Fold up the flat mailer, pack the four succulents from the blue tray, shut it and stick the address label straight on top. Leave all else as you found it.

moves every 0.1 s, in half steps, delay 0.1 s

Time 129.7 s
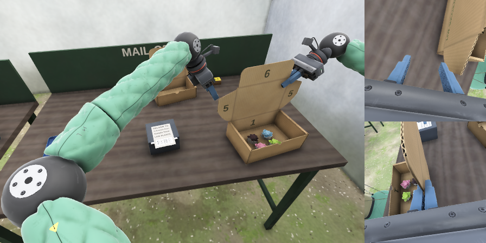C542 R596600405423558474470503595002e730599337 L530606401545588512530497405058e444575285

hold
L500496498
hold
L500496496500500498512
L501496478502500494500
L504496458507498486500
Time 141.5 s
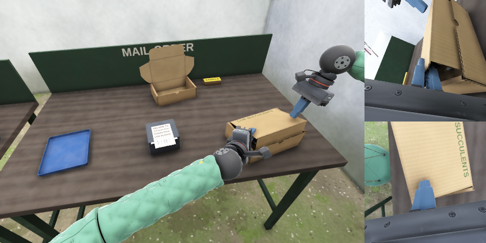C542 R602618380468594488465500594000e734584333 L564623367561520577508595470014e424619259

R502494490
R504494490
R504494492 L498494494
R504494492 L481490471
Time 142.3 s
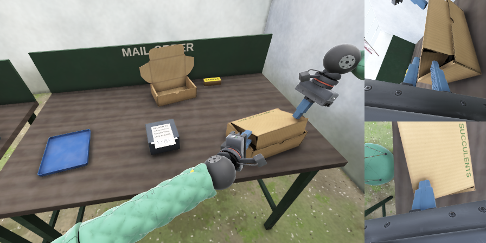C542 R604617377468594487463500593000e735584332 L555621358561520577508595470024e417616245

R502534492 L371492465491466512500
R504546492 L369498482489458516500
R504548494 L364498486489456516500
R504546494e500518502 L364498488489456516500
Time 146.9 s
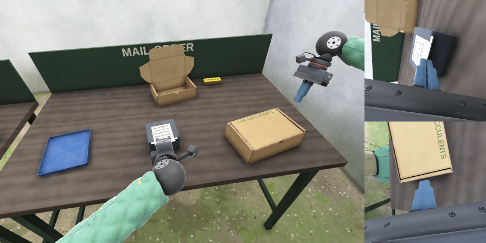C542 R613614397466589470463517592000e729586336 L484629362486541590510591460000e408607217

hold
hold
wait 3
R502494498
hold
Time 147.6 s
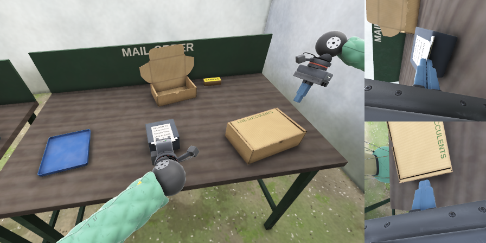C542 R613614398466589470464517592000e729586336 L484629362486540590510591461000e408607217

hold
hold
L502476496
L504440492
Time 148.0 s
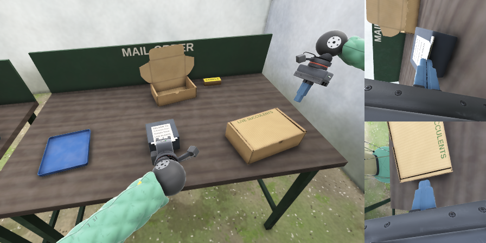C542 R613614398466589470464517592000e729586336 L484629362486540590510591461000e408607217

L511398484e501462512
L523382479496498498500
L558400490492496498500
L594434508488496497500
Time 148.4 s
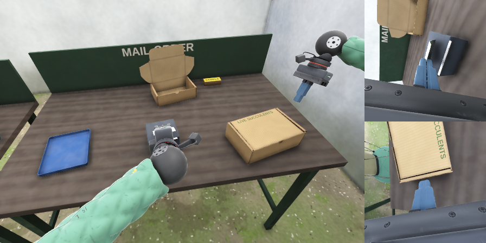C542 R613614397466589470464517592000e729586336 L487609359485543589512590458000e409599222

L617464521486496495500e540472640
L625484525486496495500
L629492523486496495500
L629490521488494495500
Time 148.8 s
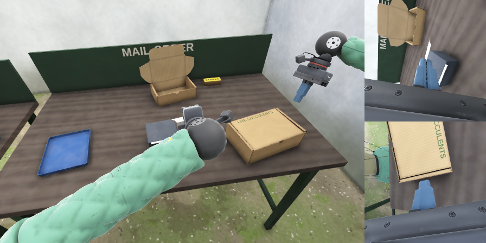C542 R613614398467589470464517591000e729587336 L508603363484551584515586451000e416594244

L627492521488494497500e580474642
L625494523488496497500e586476632
L629494525488496495500e595482628
L629496523488496495500e601488620
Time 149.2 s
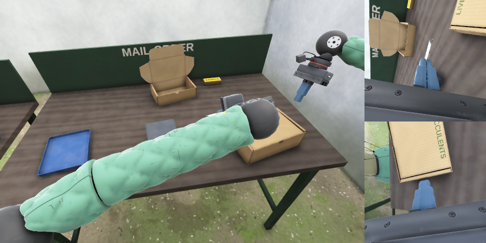C542 R613614398466589470463517592000e729586336 L535602368482559579519580444000e432588273

L625492523488496495500e603486608
L627492521488496495500e610488603
L625494521488496495500e612488593
L617502521492498496500e607494579
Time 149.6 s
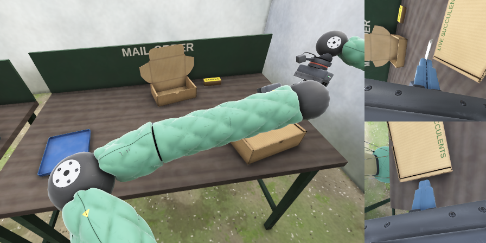C542 R613614398466589470463517591000e729586336 L563601374482567572524574437000e455584297

L587520516496498498500
L550534508
L518526501
L504508498
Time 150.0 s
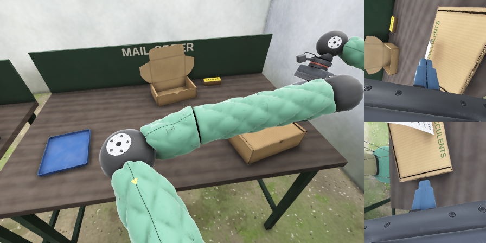C542 R613614398466589470463517591000e729586336 L583606377482570569526571434000e472584309

hold
hold
R500498498
hold
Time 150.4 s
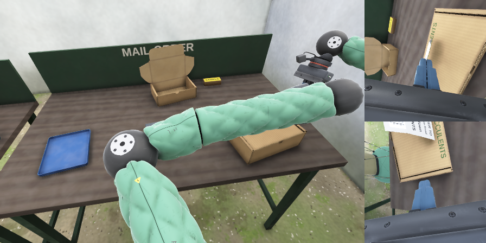C542 R613614398466589470464517592000e729586336 L583607377482570569526571435000e473584310

L496498498
L494496496
L494496496
hold
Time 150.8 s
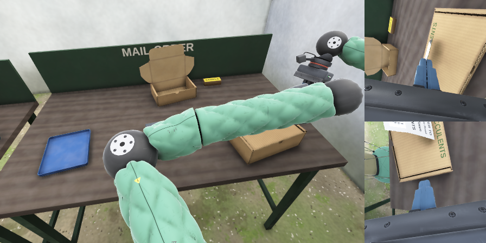C542 R613614398466589470464517592000e729586336 L583607377482570569526571435000e472584309

hold
hold
L500516498
R494498496 L500534496
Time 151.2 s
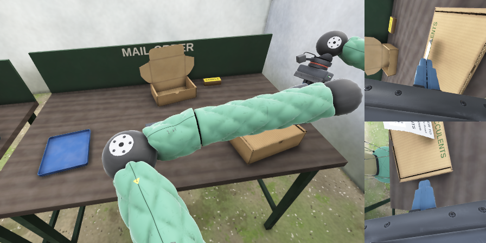C542 R613614398466589470463517592000e729586336 L583608377482570569526571435000e472585309

R478502491 L505540488
R457506486 L507534478
R437510479e457506524 L507534474
R423512477e451504526 L507534474
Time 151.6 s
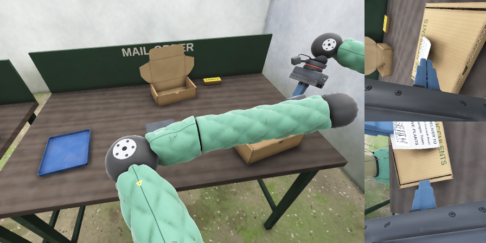C542 R605616396466589470463517592000e725586339 L584617374482570569526571435000e472590310

R415514474e443508530 L507536476
R417516474e441512530 L505536482
R421522475e443516528 L505532486
R427528475e445518526 L502524490
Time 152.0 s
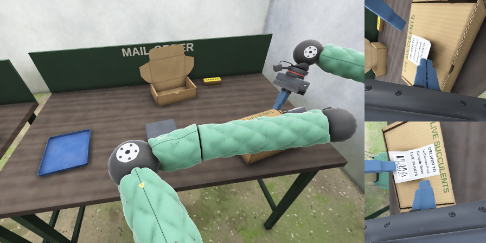C542 R587620391467589470463517591000e714587344 L586625371482570569526571435000e473594311

R455536480e465522517 L500512494
R483542485e484528509 L500502496
R498536494e492526506
R500526498e494520504
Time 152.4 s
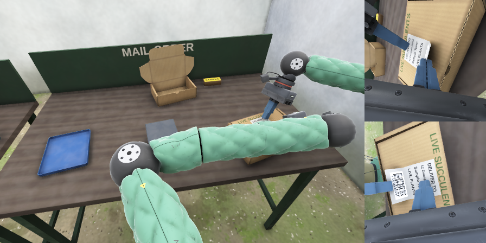C542 R582629388466589470463517591000e711590345 L586626370482570569526572435000e473595311

R498512498
hold
R498506498
hold
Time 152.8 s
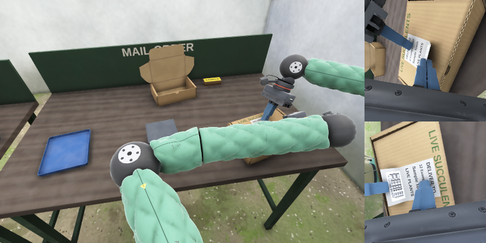C542 R582630388466589470463517592000e711590345 L586626370482570569526572435000e473595311

L498500498498500498513
hold
L498498496
hold
hold
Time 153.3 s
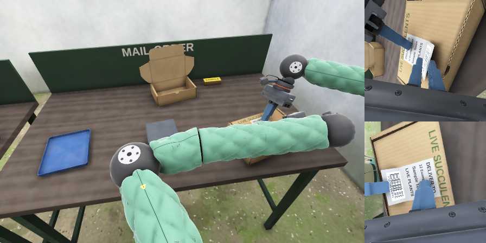C542 R582630388466589470463517591000e711591345 L586627370482570569526571435013e473596311

hold
L500494494
L505488478
L512480460
L518472443e512470505
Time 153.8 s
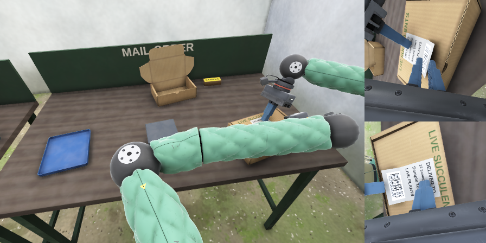C542 R582630388466589470463517592000e711591345 L587625366482570569526571434013e473595311

L519468433e512432501
L505462428e499400486
L485460431e483418475
L463460436e461454466
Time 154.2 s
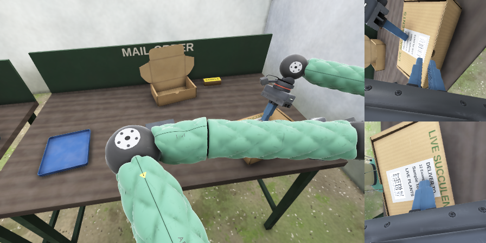C542 R582630388466589470463517592000e711590345 L588618351482570569526571435013e473577309

L450460444e448452456
L442460448e444442446
R498502496 L446460450e448456448
R503490488 L456468456
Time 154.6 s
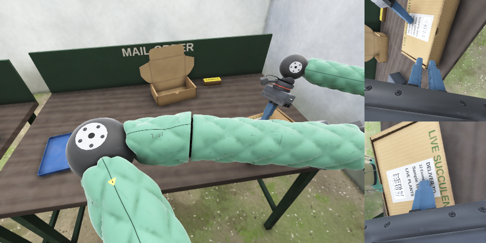C542 R582630388466589470464517592000e711590345 L579611341482570569526571435013e465567301

R509474474502500498500 L465476465
R523472439512500495500 L481484479
R534482409522498491500e547474476
R529510425516498493500
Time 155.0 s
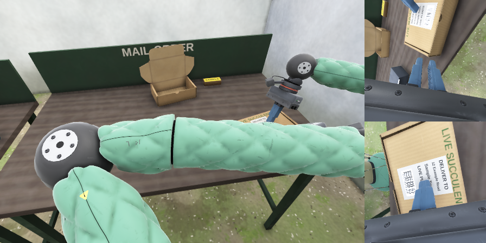C542 R585626379469592476464512592000e716588343 L572607336482570569526571434013e458564294

R516532461
R503532486
hold
hold
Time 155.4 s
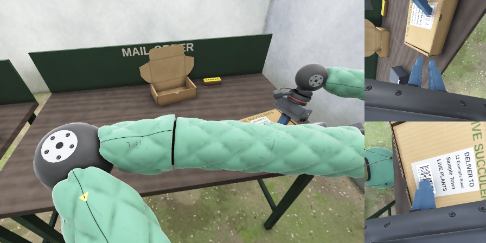C542 R588631371471594480464509593000e722588340 L573607336482570569526571434013e457564294

hold
hold
hold
L500498498
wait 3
R500492498500500500540 L500496496500500500540
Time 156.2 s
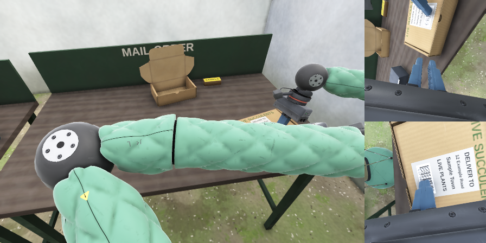C542 R588631371471594480464509593000e722588340 L573607336482570569526571434013e458564294

R500478498500500500540 L500496496500500500540
R498458498500500500540 L498498498500500500540
R500442498500500500540e492478502 L498498498500500500532
R518428503500500500540e504472494
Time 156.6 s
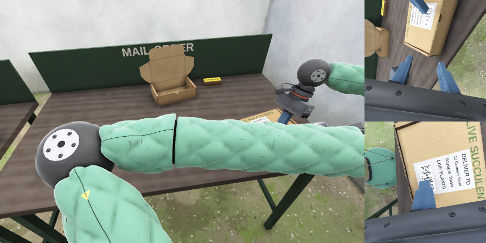C542 R588623372471593480464509593000e722584340 L573607336482571569526571434060e458564294

R542424508500500500540e519478487
R564436513500500500540e531490481
R575448517500500500526e541496476
R569464515e533498479
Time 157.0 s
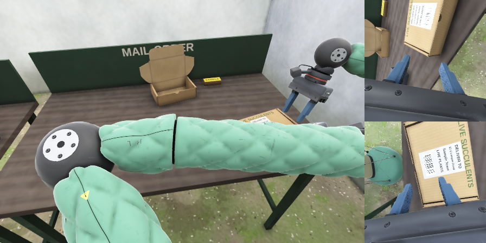C542 R601610375471593480464509593060e730580335 L573607336482571569526571434060e458564294

R554470512e523496485
R528482505e506502496
hold
hold
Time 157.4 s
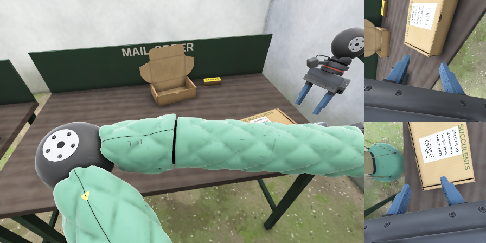C542 R608606376471593480463509593060e735579332 L573607336482571569526571434060e458564294

R498498498
hold
hold
hold
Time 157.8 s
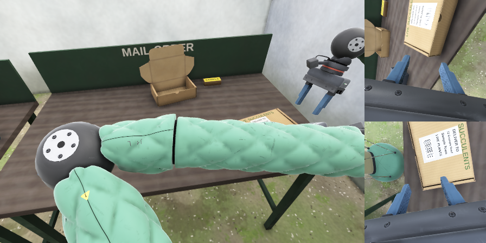C542 R608607376471593480464509593060e735579331 L573607336482571569526571434060e458564294

R496498496
hold
hold
R498496498
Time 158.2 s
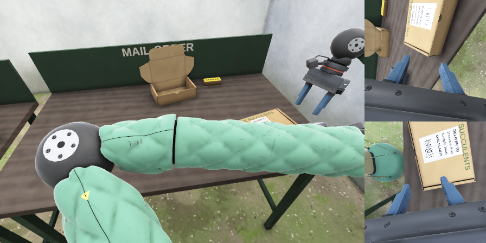C542 R608607376471593480464509593060e735580332 L573607336482571569526571434060e458564294

hold
hold
hold
hold
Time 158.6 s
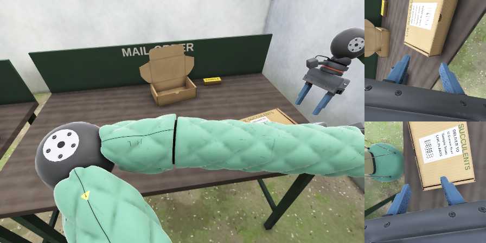C542 R608607376471593480464509593060e735579332 L573607336482571569526571434060e458564294

hold
hold
hold
hold
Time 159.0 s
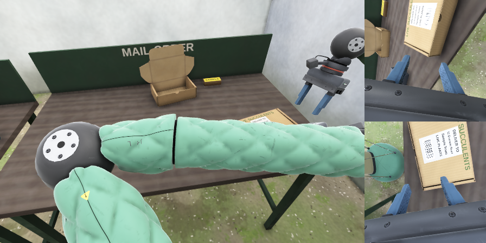C542 R608607376471593480464509593060e735579332 L573607336482571569526571434060e458564294

done
